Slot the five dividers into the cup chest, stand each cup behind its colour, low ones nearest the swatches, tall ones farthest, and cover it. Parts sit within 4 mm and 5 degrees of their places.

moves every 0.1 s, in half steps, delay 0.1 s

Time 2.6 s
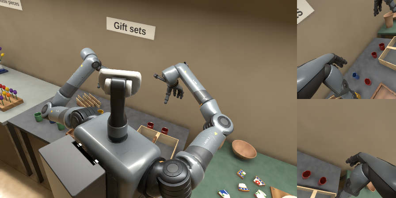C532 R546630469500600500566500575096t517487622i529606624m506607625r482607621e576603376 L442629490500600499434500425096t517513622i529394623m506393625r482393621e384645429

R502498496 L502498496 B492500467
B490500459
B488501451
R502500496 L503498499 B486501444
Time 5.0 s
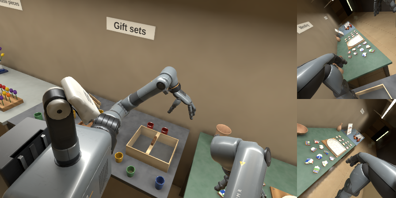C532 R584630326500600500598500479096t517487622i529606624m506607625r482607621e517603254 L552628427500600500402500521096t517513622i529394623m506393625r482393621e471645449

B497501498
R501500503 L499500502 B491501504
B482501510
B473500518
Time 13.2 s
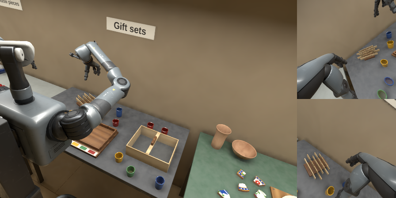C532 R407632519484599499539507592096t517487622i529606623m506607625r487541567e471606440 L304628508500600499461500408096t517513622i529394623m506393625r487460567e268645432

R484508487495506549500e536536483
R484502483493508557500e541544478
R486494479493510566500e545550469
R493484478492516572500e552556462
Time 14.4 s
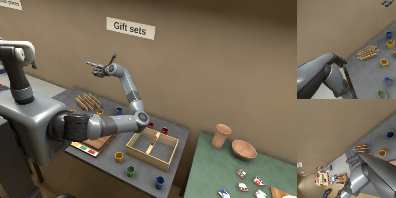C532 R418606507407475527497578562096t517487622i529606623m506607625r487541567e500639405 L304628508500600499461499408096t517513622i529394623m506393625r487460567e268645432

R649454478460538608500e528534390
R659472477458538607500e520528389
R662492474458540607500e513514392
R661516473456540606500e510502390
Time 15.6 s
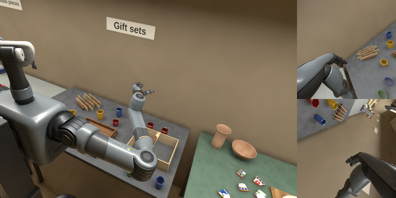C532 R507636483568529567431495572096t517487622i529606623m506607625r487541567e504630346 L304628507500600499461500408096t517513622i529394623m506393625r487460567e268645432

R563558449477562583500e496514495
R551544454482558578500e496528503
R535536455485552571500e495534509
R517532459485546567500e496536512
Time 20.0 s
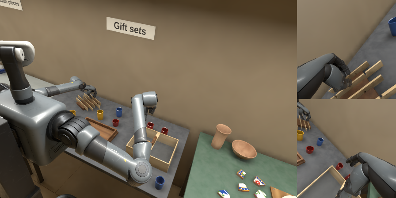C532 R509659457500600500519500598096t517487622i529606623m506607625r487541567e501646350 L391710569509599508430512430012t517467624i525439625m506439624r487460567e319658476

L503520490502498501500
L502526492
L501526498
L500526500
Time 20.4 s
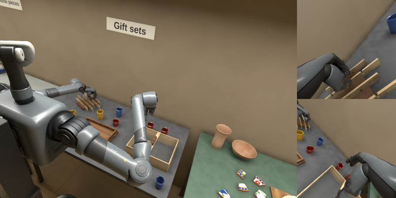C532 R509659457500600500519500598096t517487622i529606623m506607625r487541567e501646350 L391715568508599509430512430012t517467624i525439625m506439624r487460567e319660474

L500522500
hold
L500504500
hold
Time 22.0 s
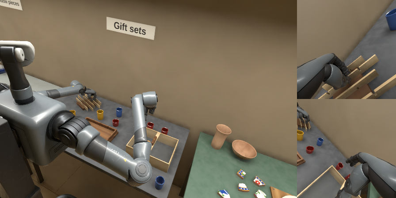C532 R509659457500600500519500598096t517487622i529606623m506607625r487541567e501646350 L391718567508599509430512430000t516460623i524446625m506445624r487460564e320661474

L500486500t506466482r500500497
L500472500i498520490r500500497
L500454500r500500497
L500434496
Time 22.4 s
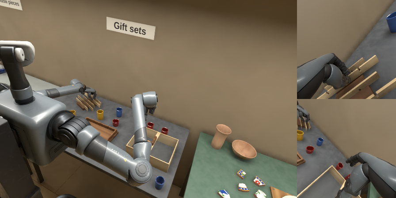C532 R509659457500600500519500598096t517487622i529606623m506607625r487541567e501646350 L391712568508599509430513430000t516460623i524446625m506445624r487460560e319660475

L508418475m500516491r500499497
L519414451500498500500
L533444416500492500500
L542480389500486500500r500499499
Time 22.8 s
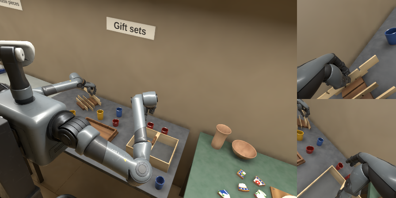C532 R509659457500600500519500598096t517487622i529606623m506607625r487541567e501646350 L395696557508599510432513428000t516460623i524446625m506445624r487459558e312659473

L547502376500484500500
L550506375500486500500
L550506375498488499500
L550506375498488499500e510540464
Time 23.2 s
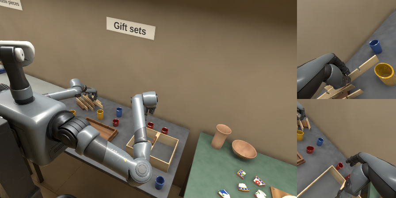C532 R509659457500600500519500598096t517487622i529606623m506607625r487541567e501646350 L405696531507599511440513421000t516460623i524446625m506446624r487458557e310669463

L550506375500486500500e519538467
L548506374500486500500
L548506374500488500500
L549506376500488500500
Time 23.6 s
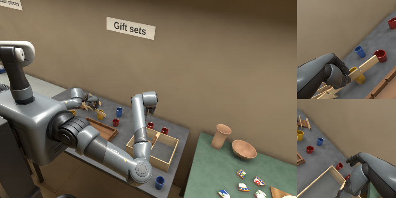C532 R509659457500600500519500598096t517487622i529606623m506607625r487541567e501646350 L415696503507599512449514415000t516460623i524446625m506446624r487458557e316677455

L544504390500488500500
L537504404500490500500
L525506430500492500500
L518508453500492500500e523510490
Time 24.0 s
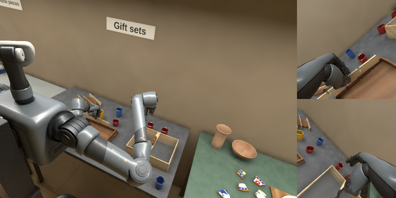C532 R510659457500600500519500598096t517487622i529606623m506607625r487541567e501646350 L423697483506599513456515411000t516460623i524446625m506446624r487458557e325683449

L513514466
L511518474
L507522481
L506524485
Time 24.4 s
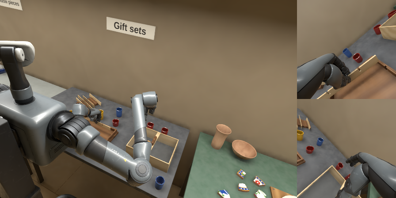C532 R509659457500600500519500598096t517487622i529606623m506607625r487541567e501646350 L426700477505599513458514410000t516460623i524446625m506446624r487458557e327685447

L502526492
L499526497
L500516500
L500506500
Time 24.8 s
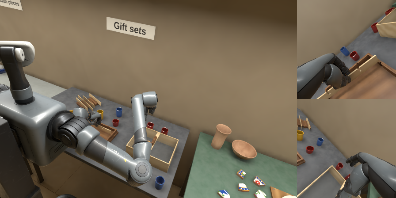C532 R509659457500600500519500598096t517487622i529606623m506607625r487541567e501646350 L426705476506599513458514410000t516460623i524446625m506446624r487458557e326685446

hold
hold
L499502497498496499500
L501506494499494497500
L502510496
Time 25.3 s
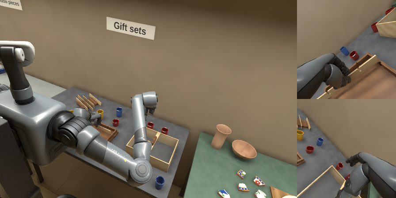C532 R509659457500600500519500598096t517487622i529606623m506607625r487541567e501646350 L426706475506599512460514410000t516460623i524446625m506446624r487458557e326686445

L501510498t507466482r500499499
L498510499
L498510499
L500510500
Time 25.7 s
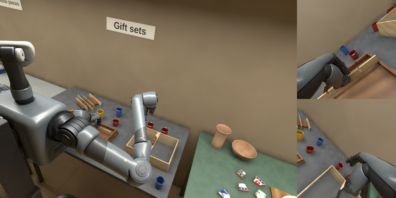C532 R509659457500600500519500598096t517487622i529606623m506607625r487541567e501646350 L426708475506599513460514409000t516460623i524446625m506446624r486457556e325686444

L500508500
hold
L500502500
hold
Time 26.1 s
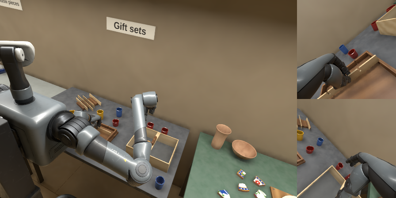C532 R509659457500600500519500598096t517487622i529606623m506607625r487541567e501646350 L426709475506599513460514409000t516460623i524446625m506446624r486457556e325686444

hold
L498498499506498497500
L499496497513498493500
L497496496518498491500
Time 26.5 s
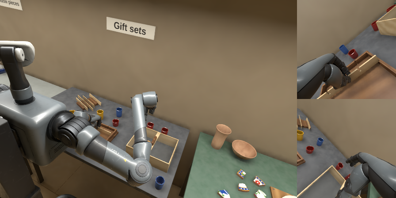C532 R510659457500600500519500598096t517487622i529606623m506607625r487541567e501646350 L426709475508598516461517409000t516460623i524446625m506446624r486457556e324686443

L496496498518498491500
L497500501512498495500
R500500500 L499504502
L501506503501500498500
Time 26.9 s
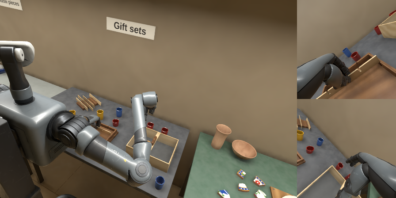C532 R509658457500600500519500598096t517487622i529606623m506607625r487541567e501646350 L426709474512596526464528411000t516460623i524446625m506445624r486457556e322686442

L501508503
hold
hold
hold
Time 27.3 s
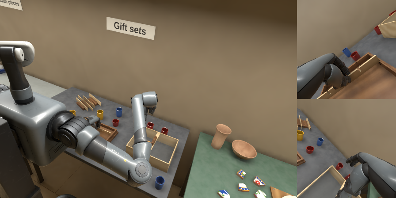C532 R509658457500600500519500598096t517487622i529606623m506607625r487541567e501646350 L426710474513596526464529411000t516460623i524446625m506445624r486457556e321686442

L501510503496500503500e503496508
L503520504493500505500
L503524504492500507500
L501520503492500507500
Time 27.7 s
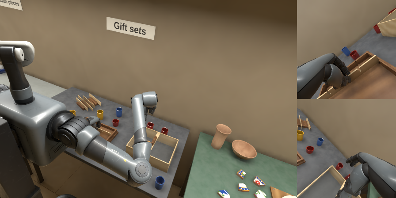C532 R509659457500600500519500598096t517487622i529606623m506607625r487541567e501646350 L426713474510597522463525410000t516460623i524446625m506445624r486457556e323686443

hold
L500504500t508466482m500516490
hold
hold
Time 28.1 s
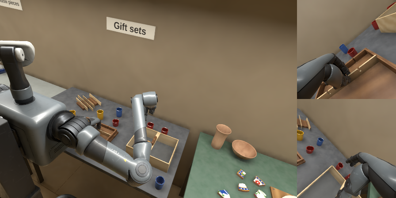C532 R509659457500600500519500598096t517487622i529606623m506607625r487541567e501646350 L426715474508598520462521410000t517460623i524446625m506445624r486457556e323686443

Lt506474488i499515493m500513493
L500502500t502491497i500505498m500504498
Lt500501500i500499500m500499500
Lt500501500i500499500m500499500
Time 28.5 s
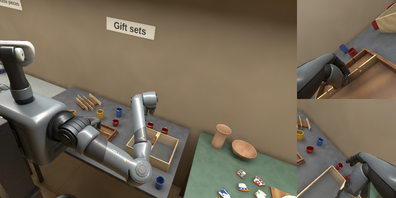C532 R509659457500600500519500598096t517487622i529606623m506607625r487541567e501646350 L426715474508598520462521410000t517461623i524445625m506445624r486457556e323686443

Lt500502500i500499500m500499500
L502498501t500502500i500498500m500498500
L499480502t500504500i501495500m500495500r500501502
L496460507t500504500r500501505
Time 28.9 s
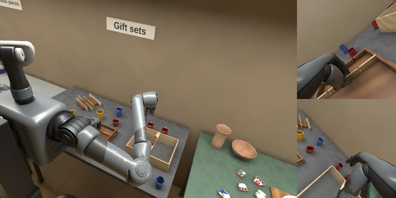C532 R509659457500600500519500598096t517487622i529606623m506607625r487541567e501646350 L426713475508598520462521410006t516464623i524442625m506441624r486457556e323686443

L481450533498504499500m500498500r500501505
L465450563497508501500r500501505
L448470590496512503500r500501505e445466541
L439492608496514503500r500501505
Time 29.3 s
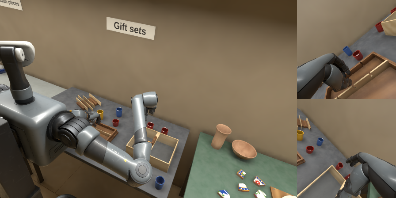C532 R510659457500600500519500598096t517487622i529606623m506607625r487541567e501646350 L421705484508598518458520411012t516467623i525439625m506439624r487459562e317682449

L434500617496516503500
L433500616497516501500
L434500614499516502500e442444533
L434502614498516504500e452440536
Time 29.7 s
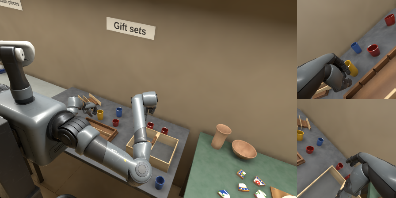C532 R509659457500600500519500598096t517487622i529606623m506607625r487541567e501646350 L407705509509599515447517417012t516467623i525439625m506439624r487460566e303671456

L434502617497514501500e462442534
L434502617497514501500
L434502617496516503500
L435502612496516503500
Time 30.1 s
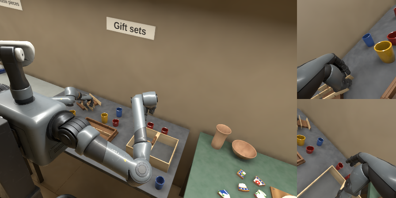C532 R509659457500600500519500598096t517487622i529606623m506607625r487541567e501646350 L391706537508599511436514424012t516467623i525439625m506439624r487460566e296658464

L442506598497514501500
L453510581497512501500
L470520554
L484526526500502500500
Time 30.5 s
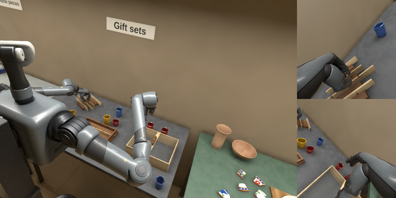C532 R509659457500600500519500598096t517487622i529606623m506607625r487541567e501646350 L381709555508599509430512430012t516467623i525439625m506439624r487460566e298651471

L495518506
hold
hold
hold
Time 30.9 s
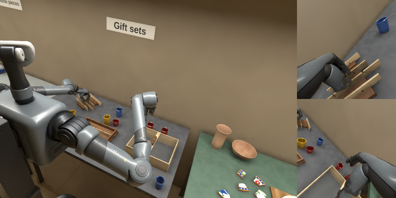C532 R509659457500600500519500598096t517487622i529606623m506607625r487541567e501646350 L380711556509599509430512430012t516467623i525439625m506439624r487460566e299651471

L501514498
L503526499
L501530498
L501524498
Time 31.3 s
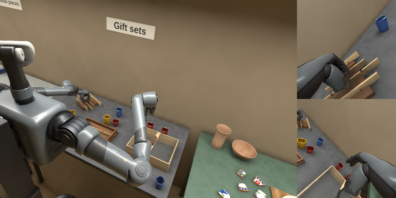C532 R509659457500600500519500598096t517487622i529606623m506607625r487541567e501646350 L380715556509599509430512430012t516467623i525439625m506439624r487460566e300653470

L500514500
hold
hold
hold
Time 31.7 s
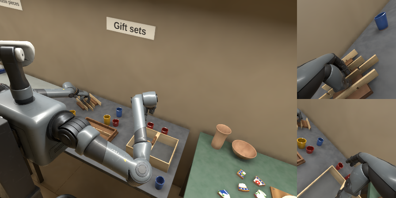C532 R509659457500600500519500598096t517487622i529606623m506607625r487541567e501646350 L380717556508599509430512430012t516467623i525439625m506439624r487460566e301654470

hold
Lt500495500i499507499m500505500
hold
Li499506500m500505500
Lt500496500i500505500m500505500
Lt501499500i500501500m500501500
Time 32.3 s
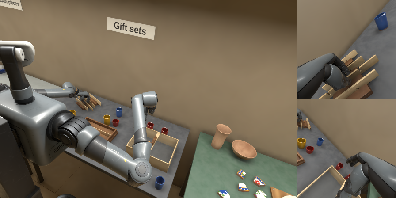C532 R509659457500600500519500598096t517487622i529606623m506607625r487541567e501646350 L380717556509599509430512430002t516463624i524445625m506445625r487460566e301654470

Lt502486495i499506497m500505497r500500499
Lt504473488i499513494m500511493r500500497
Lt505465481i499518491m500516490
L500494500t505467482r500500497
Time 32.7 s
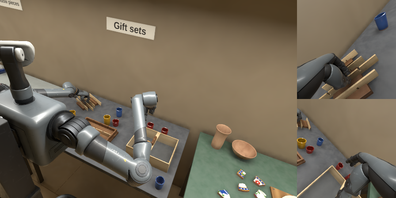C532 R509659457500600500519500598096t517487622i529606623m506607625r487541567e501646350 L380717556508599509430512430000t516461623i524446625m506446624r487460565e301654470

L500482500i498519491m500516491r500500497
L500464500
L500448500r500500497
L507438481500498500500
